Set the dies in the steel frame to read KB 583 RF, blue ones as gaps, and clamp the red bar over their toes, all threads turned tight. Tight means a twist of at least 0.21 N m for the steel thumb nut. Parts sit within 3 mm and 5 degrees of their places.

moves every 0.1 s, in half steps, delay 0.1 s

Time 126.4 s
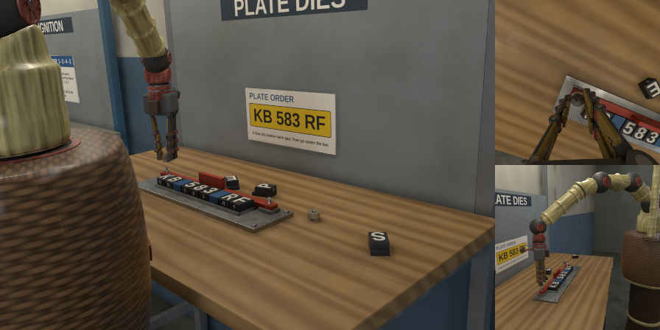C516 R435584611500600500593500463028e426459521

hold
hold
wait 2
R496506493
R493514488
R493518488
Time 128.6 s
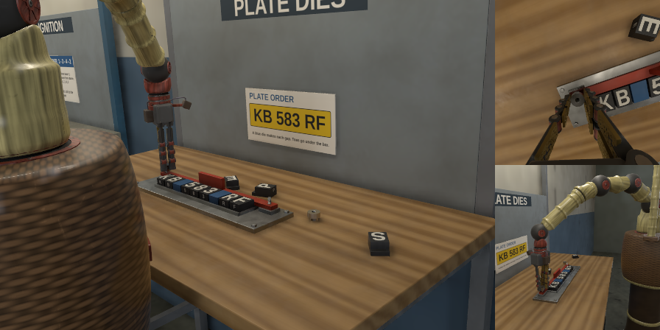C516 R434591610500600500532500405028e426464522

R498498496499626498500
R498498496499626498500
R498498496500626500500
R498498496500626500500
R498498496500626500500
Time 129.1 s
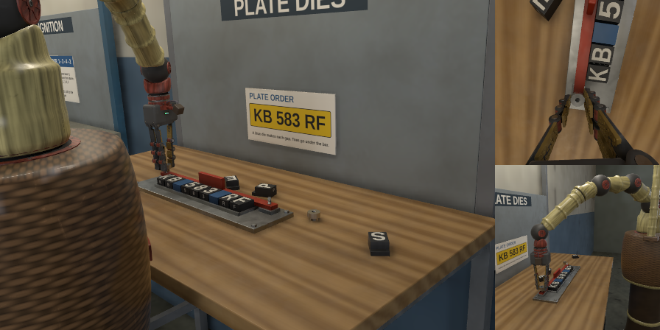C516 R434591610500600501431500428028e426463522

R498498496500624500500
R500498496500624500500
R500498496500626500500
R498498496500626500500
R498498496500626500500
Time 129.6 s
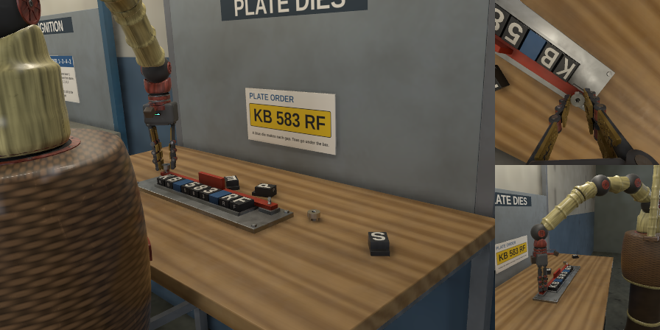C516 R435591610500600500404500528028e426463522

R498498496500624500500
R498498496500624500500
R498498496500626500500
R498498496500626500500
R498498496500626500500
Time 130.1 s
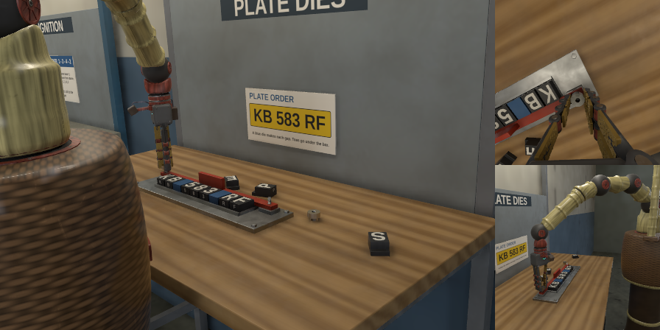C516 R435591610500600501480499598028e426463522

R498498496500624500500
R498498496500624500500
R498498496498626501500
R498498496498626501500
R498498496498618501511
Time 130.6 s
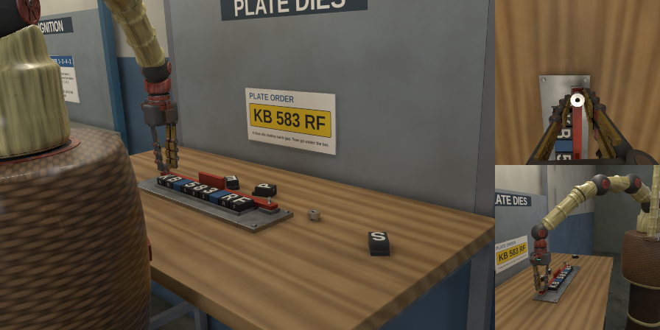C516 R435591610500600501578500563028e426463522

R498498496500586500500
R498498496500550500500
R498498496498520501500
hold
hold
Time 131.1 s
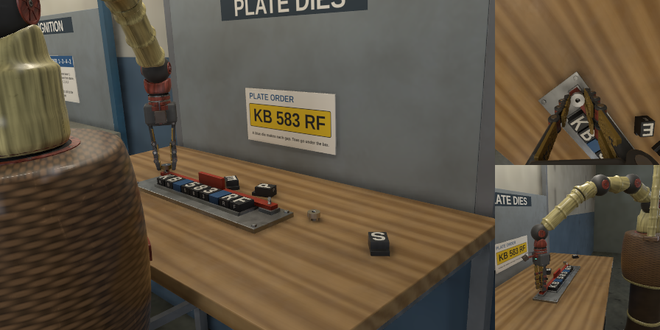C516 R434591610500600500599500514030e426463522

hold
hold
hold
hold
R498496496502452499500
R500496496502404499500
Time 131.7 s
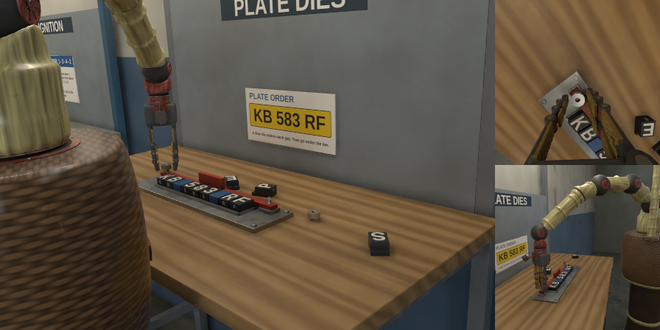C516 R434592610500600500599500514039e426463522

R500496496500378500500
R501496497500376500500
R499496498501376502500
R498494496501376502500
R498494496500376500500
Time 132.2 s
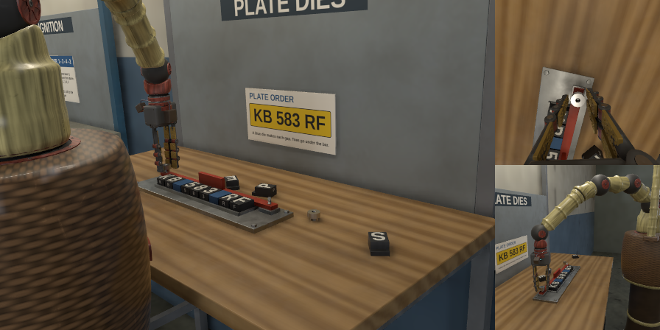C516 R435592610500600500554500584039e426463522

R498496496500376500500
R498496496500376500500
R501496497501376502500
R501494497501376502500
R500496496500376500500
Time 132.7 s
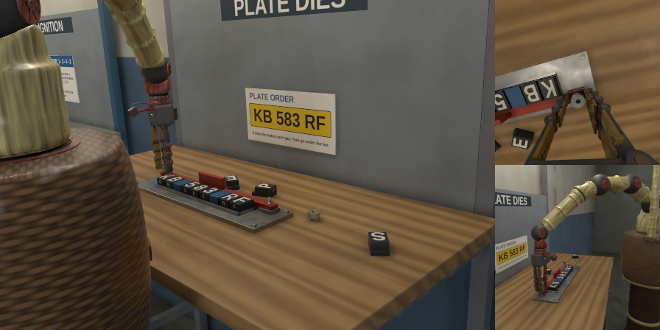C516 R434592610500600500450500587039e426463522

R498496496500376500500
R498496496500376500500
R498496496500376500500
R498496496500376500500
R498496496501376502500
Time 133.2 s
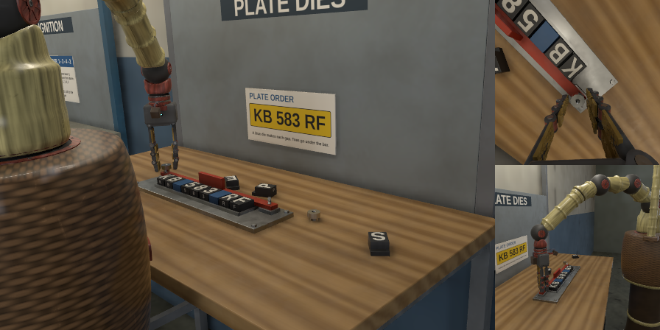C516 R435592610500600500400500496039e426463522

R500496496501376502500
R500496496501376502500
R498496496500376500500
R498496496502376499500
R498496496502376499500
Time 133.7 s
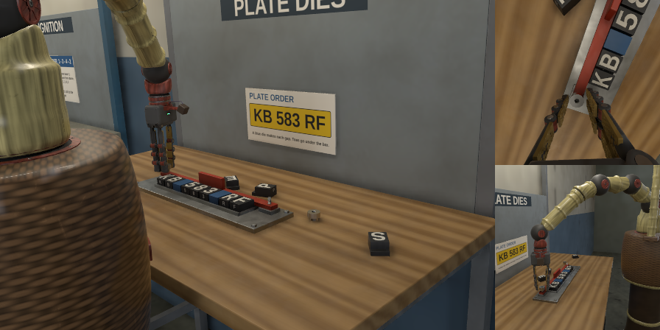C516 R435592610500600500468500405039e426463522

R498496496501376502500
R498494496501376502500
R500496496500376500500
R501496497500382500480
R498496496500416500500
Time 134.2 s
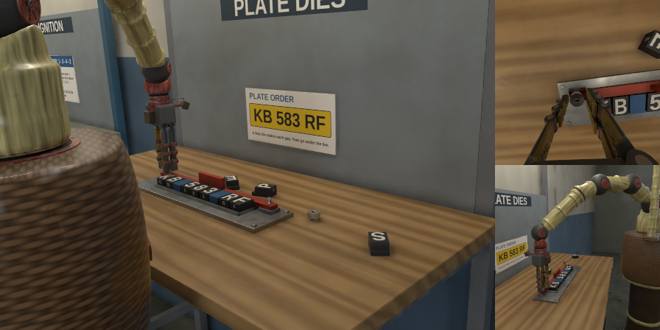C516 R435592610500600500569500428039e426462522

R498496496501452502500
hold
R500496496500494500500
hold
hold
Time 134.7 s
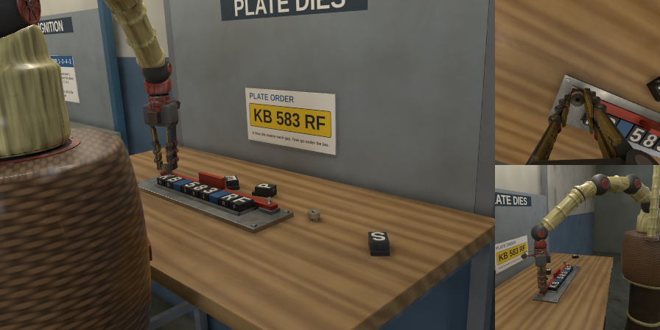C516 R434592610500600500593500463029e426462522

hold
hold
R501494497500548500500
R501496497499598498500
R501496497499624498500
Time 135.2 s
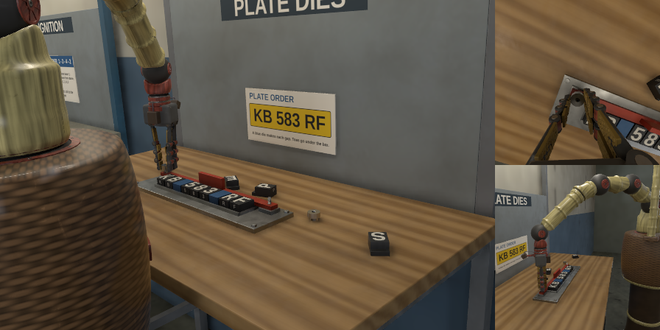C516 R434592610499600500588500453028e426462522

R500496496499624498500
R502496495499624498500
R502496495499626498500
R502496495499626498500
R502496495499626498500
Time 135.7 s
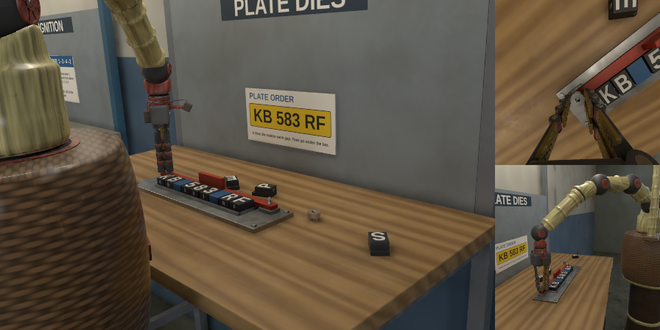C516 R434592610499600501501501400028e426462522

R501496493497626499500
R501496493497626499500
R502496492497626499500
R500496491497626499500
R500496491497626499500
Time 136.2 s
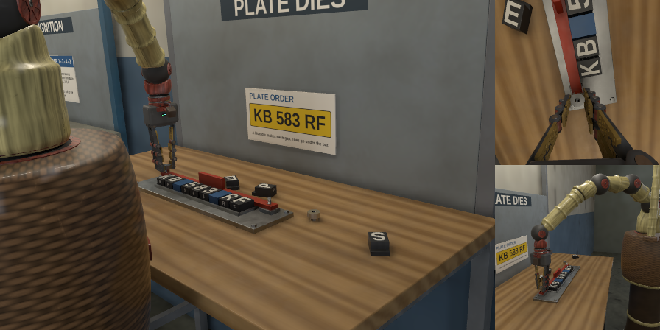C516 R434592611500600501411500454028e426462522

R500496491497626499500
R500496491498626501500
R500496491498624501500
R497496490498624501500
R497496490498626501500
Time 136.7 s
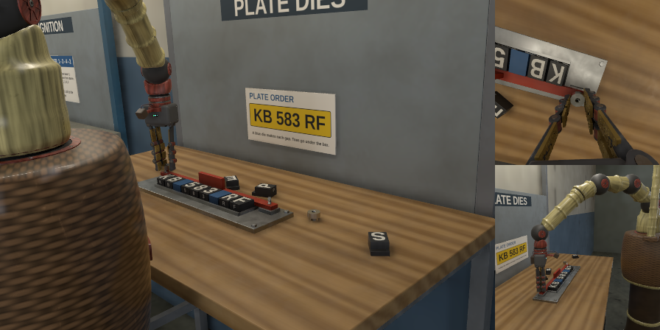C516 R435592611500600501418500557028e426462522

R496496493498626501500
R496496493498626501500
R496496493498626501500
R496496493498626501500
R497496495498626501500
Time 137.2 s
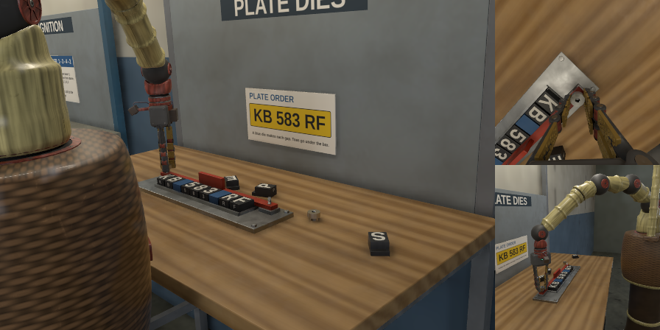C516 R435592610500600501513499599028e426462523

R497496495498626501500
R495496496500626500500
R496496497500618500511
R498496496500584500500
R498496496500548500500
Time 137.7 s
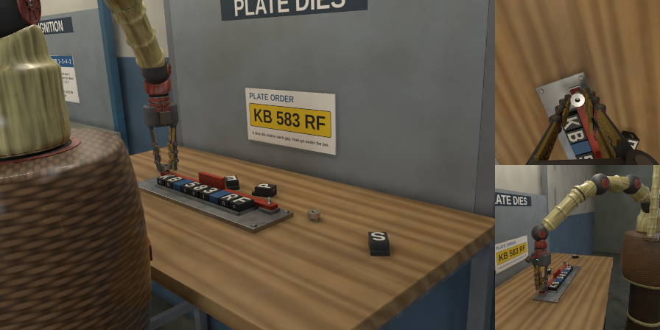C516 R435592610500600501594500535028e426462523

R498494496500520500500
Re500536500
Re500536500
hold
hold
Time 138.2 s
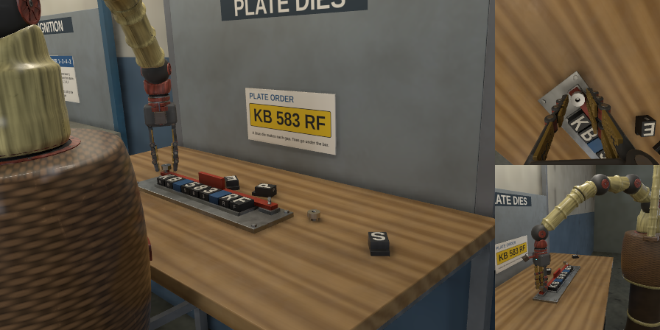C516 R434592610500600500599500514039e426462522

hold
R499496498
hold
R498496496500474500500
R498494496500428500500
R498494496500392500500
